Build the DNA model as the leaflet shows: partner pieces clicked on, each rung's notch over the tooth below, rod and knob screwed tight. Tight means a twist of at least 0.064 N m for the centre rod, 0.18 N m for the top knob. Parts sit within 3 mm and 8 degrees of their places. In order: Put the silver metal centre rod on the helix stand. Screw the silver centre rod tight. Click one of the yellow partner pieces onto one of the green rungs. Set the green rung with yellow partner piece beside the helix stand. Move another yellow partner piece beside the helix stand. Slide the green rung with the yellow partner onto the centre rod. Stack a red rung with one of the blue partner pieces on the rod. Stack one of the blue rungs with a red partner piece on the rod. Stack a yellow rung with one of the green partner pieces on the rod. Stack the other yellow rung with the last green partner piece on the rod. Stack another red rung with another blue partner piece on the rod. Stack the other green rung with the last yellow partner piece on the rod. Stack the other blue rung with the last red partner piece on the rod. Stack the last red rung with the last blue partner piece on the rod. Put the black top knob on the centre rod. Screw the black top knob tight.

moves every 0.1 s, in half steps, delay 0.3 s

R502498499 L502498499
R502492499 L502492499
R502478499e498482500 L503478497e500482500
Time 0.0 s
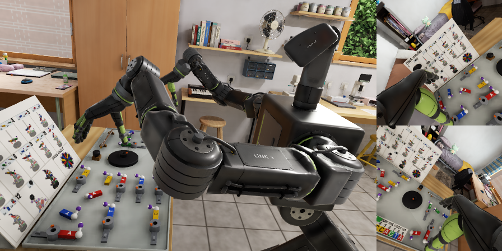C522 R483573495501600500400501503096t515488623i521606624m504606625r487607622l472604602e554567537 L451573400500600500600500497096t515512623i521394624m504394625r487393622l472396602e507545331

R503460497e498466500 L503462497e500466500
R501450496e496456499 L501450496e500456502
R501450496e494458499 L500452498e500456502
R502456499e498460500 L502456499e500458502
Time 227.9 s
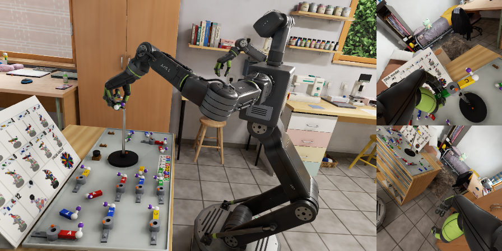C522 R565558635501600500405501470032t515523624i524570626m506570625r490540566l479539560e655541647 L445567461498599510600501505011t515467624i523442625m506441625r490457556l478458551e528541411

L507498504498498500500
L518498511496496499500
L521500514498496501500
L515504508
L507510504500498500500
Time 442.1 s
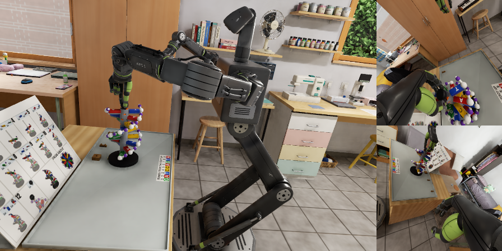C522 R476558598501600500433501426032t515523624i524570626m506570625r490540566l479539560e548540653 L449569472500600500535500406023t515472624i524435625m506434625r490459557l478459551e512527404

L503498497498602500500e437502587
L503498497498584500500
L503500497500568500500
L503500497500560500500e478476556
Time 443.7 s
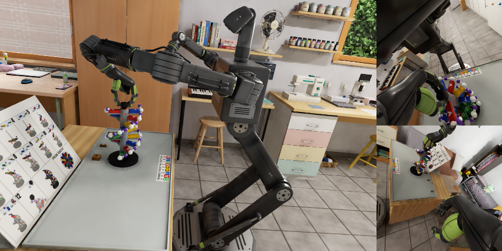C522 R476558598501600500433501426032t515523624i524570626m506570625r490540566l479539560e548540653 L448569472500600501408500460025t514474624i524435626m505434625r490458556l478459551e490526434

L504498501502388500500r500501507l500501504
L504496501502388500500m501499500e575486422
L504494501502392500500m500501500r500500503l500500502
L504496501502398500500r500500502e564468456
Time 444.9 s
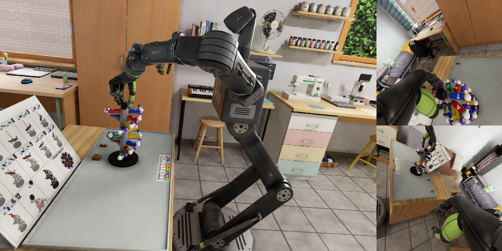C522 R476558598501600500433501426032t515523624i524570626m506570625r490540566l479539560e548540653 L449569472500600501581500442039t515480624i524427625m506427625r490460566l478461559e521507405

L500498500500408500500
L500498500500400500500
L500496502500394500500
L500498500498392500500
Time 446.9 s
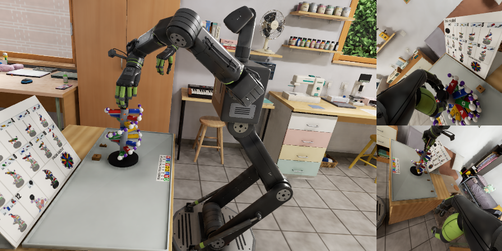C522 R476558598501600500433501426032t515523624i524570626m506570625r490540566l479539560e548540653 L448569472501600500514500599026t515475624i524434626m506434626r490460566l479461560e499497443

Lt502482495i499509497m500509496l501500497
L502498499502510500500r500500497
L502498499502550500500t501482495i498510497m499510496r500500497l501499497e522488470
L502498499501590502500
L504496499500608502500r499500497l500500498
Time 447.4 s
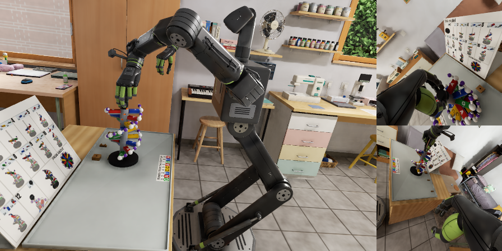C522 R476558598501600500433501426032t515523624i524570626m506570625r490540566l479539560e548540653 L448569472501600500514500599023t515473624i524435626m506435625r491460564l479461557e499497444

L504498499500610500500m500509497r499500497l500500498e547508411
L504498499502610500500
L507498498502608500500r500499497l500499498
L505498497502600500500e545544418
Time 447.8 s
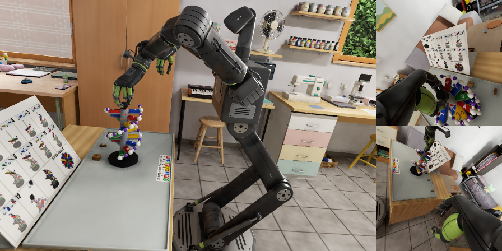C522 R476558598501600500433501426032t515523624i524570626m506570625r490540566l479539560e548540653 L448569472500600500565500576023t516473624i524435625m505435625r490460560l479460554e506496431

L505498497502594500500
L507498498502588500500t500483495i499511497r500499499l500499499
L505498497502582500500
L503498497502578500500e500566467
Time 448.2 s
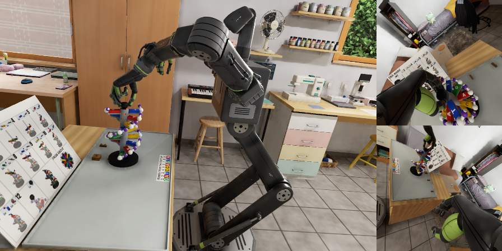C522 R476558598501600500433501426032t515523624i524570626m506570625r490540566l479539560e548540653 L449569472500600501600500505023t516472624i524435626m506435625r490459557l479460552e516503412

L503498497502578500500m500510496r500498499e485582476
L505498497500580498500e476580488
L505498495500582498500
L503498497500590498500
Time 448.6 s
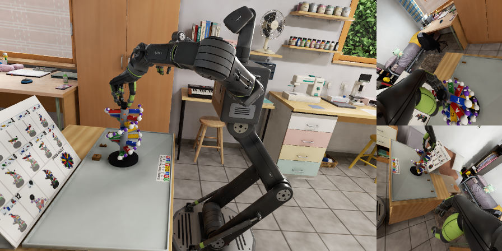C522 R476558598501600500433501426032t515523624i524570626m506570625r490540566l479539560e548540653 L449569472499600500583501444022t515472624i524435626m506435625r490458556l478459551e520515402

L503498497500596498500
L501500496500600500500
L501500496502606500500e432508568
L501498496500610500500
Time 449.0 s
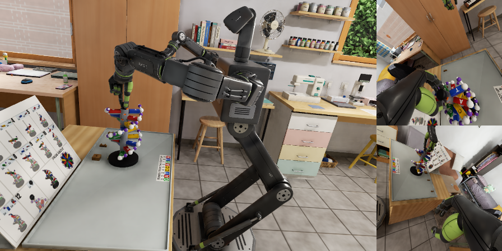C522 R476558598501600500433501426032t515523624i524570626m506570625r490540566l479539560e548540653 L449569472500600500533500406022t515472624i524435626m506435625r490457556l478459551e513528403

L501498496500608502500
L503498497500592500500
L503498495498572500500e463494565
L503500497498562500500e475476558
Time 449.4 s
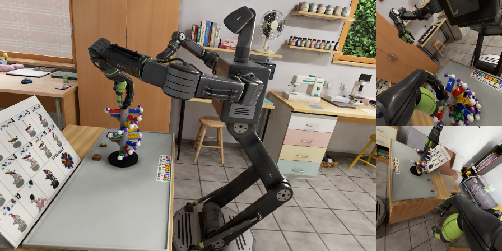C522 R476558598501600500433501426032t515523624i524570626m506570625r490540566l479539560e548540653 L448569472500600501466501406022t515472624i524435626m506435625r490457556l478459551e499531417

L503500497498552500500e486460550
L503498497500528500500
hold
hold
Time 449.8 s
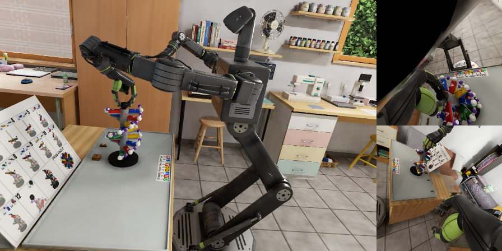C522 R476558598501600500433501426032t515523624i524570626m506570625r490540566l479539560e548540653 L448569472500600501413501451022t514472624i524436625m506435625r490457556l478459551e490530431

hold
L503498497498496501500t502490497i499506498m500506498
L503498497498484501500t500498500i500501500m500501500
L503498495500448502500t500502500i500498500m500498500e518496459
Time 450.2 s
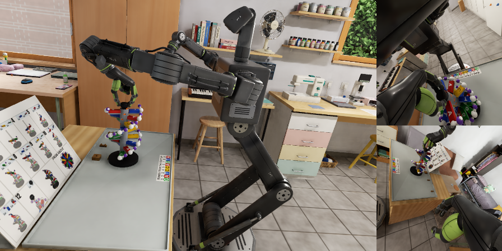C522 R476558598501600500433501426032t515523624i524570626m506570625r490540566l479539560e548540653 L448569472500600501407501462022t514473624i524436625m506435625r490457556l478459551e489526435

L503498495500410500500t501503500i500496500m500496500
L503498495502392500500t501507500i500490500m500493500r500501501l500501501e553494410
L502498499502390500500t501505500m500494499r500501502l501502503
L504498501502390500500i499495500m500495499r500502506l501502505e572486417
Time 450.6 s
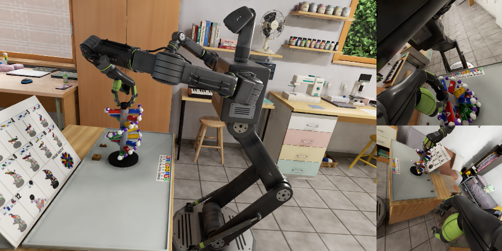C522 R476558598501600500433501426032t515523624i524570626m506570625r490540566l479539560e548540653 L448569472500600500416500446025t513474624i525435626m506433626r490457556l478459551e491526430

L503496503502390500500m501498500r500501504l500501504
L503494503502394500500m501500500r500501507
L503496503501400502500m500501500l500500502e562468460
L503496503501410502500r500501503e553452478
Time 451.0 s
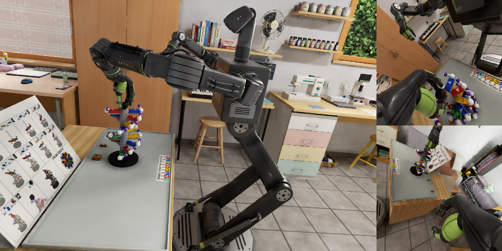C522 R476558598501600500433501426032t515523624i524570626m506570625r490540566l479539560e548540653 L449570471500600499481499402039t514480624i524426626m506426625r490458559l479461554e504524412

L503496503503418503500m500501500r500500502l501500502e540442497
L501496502502424500500
L504496501502428500500l500500502
L504498501500428500500e506452524
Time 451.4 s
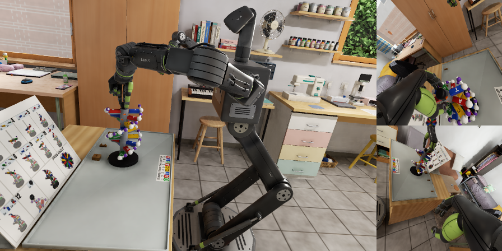C522 R476558598501600500433501426032t515523624i524570626m506570625r490540566l479539560e548540653 L449569472500600500553499415039t514480624i524426626m506426625r490459565l478461557e517517403

L502498500500428500500e493476521
L500498500500422500500e474498520
L500500500500412500500e461496534
L500498500500404500500
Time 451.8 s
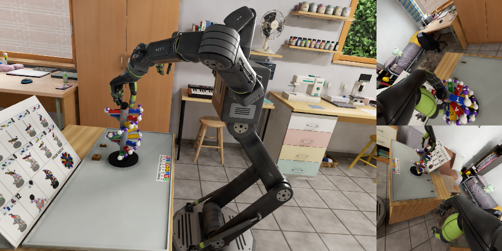C522 R476558598501600500433501426032t515523624i524570626m506570625r490540566l479539560e548540653 L449569472500600501590500456039t514480624i524426626m506426625r490459566l479461559e522505407

L500498502500396500500
L500498502498390500500e447462598
L500498500498390500500
L500498498498390500500e454486596
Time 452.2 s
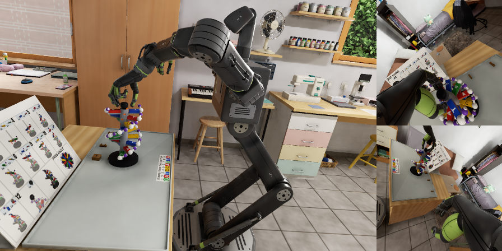C522 R476558598501600500433501426032t515523624i524570626m506570625r490540566l479539560e548540653 L449570472500600501598499520039t514480624i523426626m506426625r490459566l478461559e514502414

L503500497500390498500
L503500497500412498500
L502500499500456498500
hold
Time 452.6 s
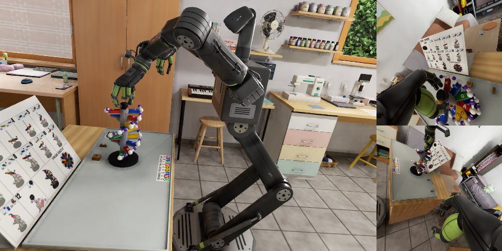C522 R476558598501600500433501426032t515523624i524570626m506570625r490540566l479539560e548540653 L448569472499600501552500586039t514480624i523426626m506426625r490459566l478461559e504497435

hold
L504498499500500500500
hold
hold
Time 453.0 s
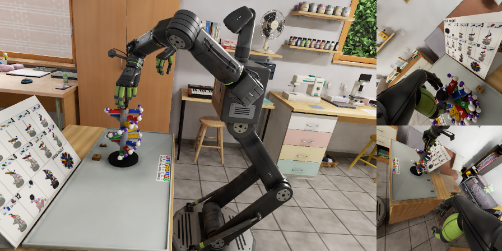C522 R475558598501600500433501426032t515523624i524570626m506570625r490540566l479539560e548540653 L448570472500600501514499599039t514480624i523426626m506426625r490459566l478461559e499498442

Lt501496500i500506500m500505500
hold
Lt500496500i500506500m500505500
Lt500497500i500506500m500505500
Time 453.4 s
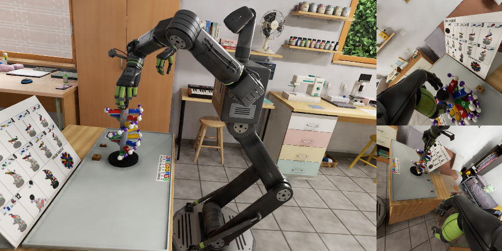C522 R476558598501600500433501426032t515523624i524570626m506570625r490540566l479539560e548540653 L448570472500600501514499599039t514480624i524426626m506426625r490459566l478461559e499498443

Lt500497500i500506500m500505500
Lt500497500i500504499m500505500
Lt500499500i500503499m500501500
Lt501492498i499505498m500503498r500500498l501500499
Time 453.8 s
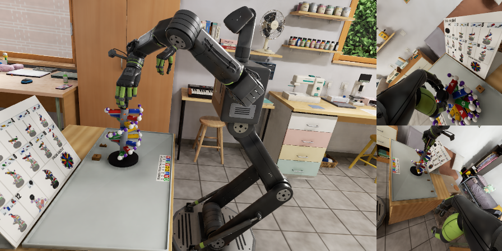C522 R476558598501600500433501426032t515523624i524570626m506570625r490540566l479539560e548540653 L448570472500600501514499599028t515476624i524433626m506433625r490459566l478461559e499498443

Lt501485496i499509498m499506497r500500497l501500497
Lt502482495i498510497m499508496
L502498499500520500500r500500497l501500497e508492492
L502496499500564500500i498511497m500509497r499500497
L502496499502598500500t501483496l500500498e538490431
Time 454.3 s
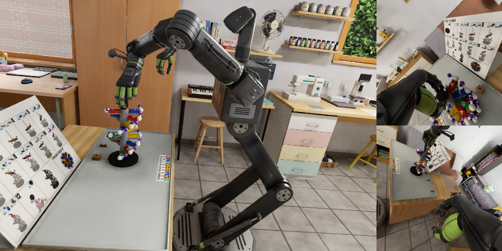C522 R476558598501600500433501426032t515523624i524570626m506570625r490540566l479539560e548540653 L448570472500600501514499599024t515474624i524435625m506435625r490459565l479461558e499498443

L504496499502608500500r500500497l500500498
L504496499502610500500
L504498499502610500500r500499497l500499498e553530404
L507498498501606502500
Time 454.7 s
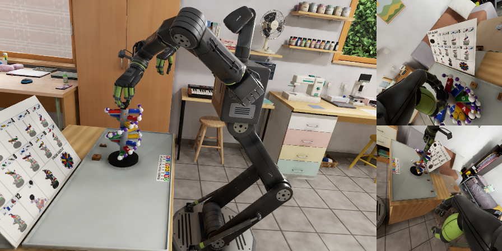C522 R476558598501600500433501426032t515523624i524570626m506570625r490540566l479539560e548540653 L448570472501600500544499590023t516473624i523436625m506435625r490460562l480461555e504497434

L507498498500598502500
L505498497500592500500t500484495r500499498l500499499e536544439
L505498497502586500500
L505498497502580500500
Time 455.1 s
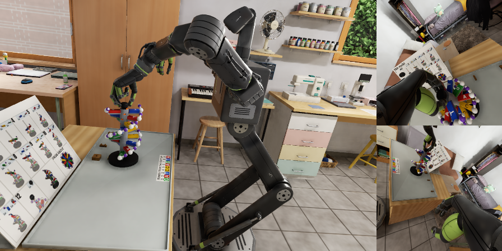C522 R476558598501600500433501426032t515523624i524570626m506570625r490540566l479539560e548540653 L449569473500600501598500518023t516472624i524435626m506435625r490459558l479460553e515503414

L505498497502578499500r499499499l500499499e497566470
L503498497502580499500e482580479
L503498495502580499500
L505498495500584498500
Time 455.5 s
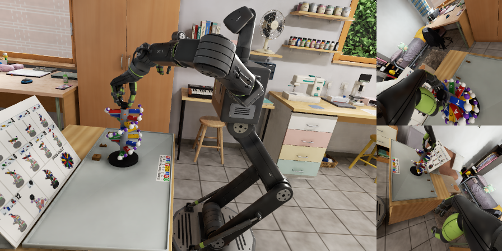C522 R476558598501600500433501426032t515523624i524570626m506570625r490540566l479539560e548540653 L449569472499600500588501453023t515472624i524435626m506435625r490458557l478459552e520512403

L503498497500590498500
L501498496500596498500
L501500496500602498500e435520556
L501500496500608498500
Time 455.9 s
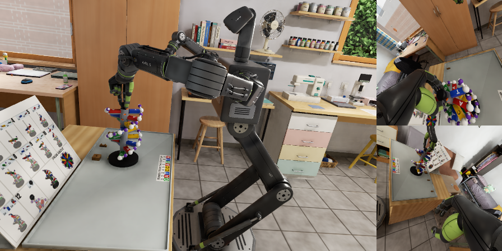C522 R476558598501600500433501426032t515523624i524570626m506570625r490540566l479539560e548540653 L449569472499600500545500410023t515473624i524435626m506435625r489457556l478458551e515526402

L501498494500610500500e430506584
L501498496500604500500
L503498497500586500500
L503500497500570500500e468492562
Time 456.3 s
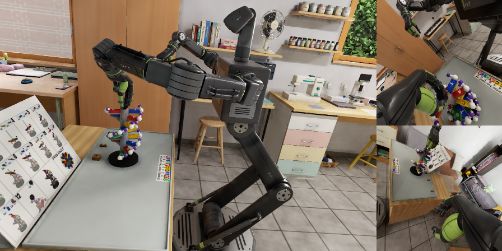C522 R476558598501600500433501426032t515523624i524570626m506570625r490540566l479539560e548540653 L449569472500600501470500405023t515472624i524435626m506435625r489457556l478458551e501531413

L503500497498562500500e477472558
L503498495498544500500e487468542
hold
L501498496500504500500
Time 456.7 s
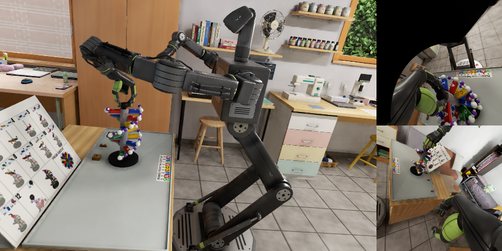C522 R476558598501600500433501426032t515523624i524570626m506570625r490540566l479539560e548540653 L448569472500600502417501444023t515473624i524435626m506435625r489457556l478458551e491530429

hold
Lt500484496i499510497m500508497
L503498497500496502500t500492498i500505499m500504499
L503498495500492502500t500501500i500499500m500499500
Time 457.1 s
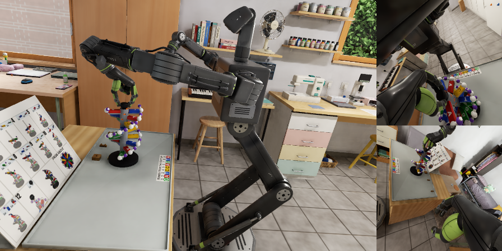C522 R476558598501600500433501426032t515523624i524570626m506570625r490540566l479539560e548540653 L448569472500600501407501462023t515473624i523436626m506435625r489457556l478458551e489526435

L503498495500464502500t500502500i499497500m500498500
L505498495500424500500t501504500i499496500m500496500e529496439
L505498495500400500500t501507500i500491500m500493500r500501502l500501502
L504496499500392500500t501505500m500493499r500501504l500501503e558490414
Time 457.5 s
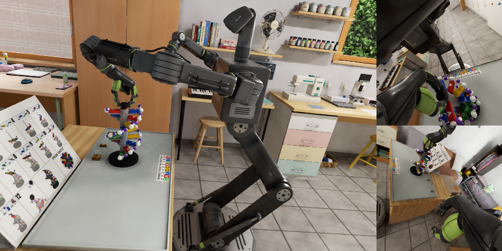C522 R476558598501600500433501426032t515523624i524570626m506570625r490540566l479539560e548540653 L448569472500600501408500460024t514474624i524435626m506434626r489457556l478458551e490526434

L503496503502390500500i500496499r501503505l501502506
L503496503502388500500m500499500r500501506l501501504
L504496501502392500500m500501500l500500503e574480434
L503496503503396503500r500499503l500500502
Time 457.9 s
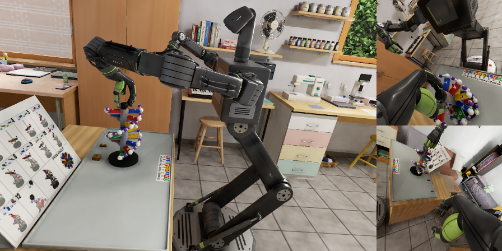C522 R476558598501600500433501426032t515523624i524570626m506570625r490540566l479539560e548540653 L449569471500600499452499412038t515480624i524427626m506427625r490458558l478459552e499525418

L505496505503418503500m500501500r500500502
L505496503504458501500r500500502
Ll501500501
Lr500500501
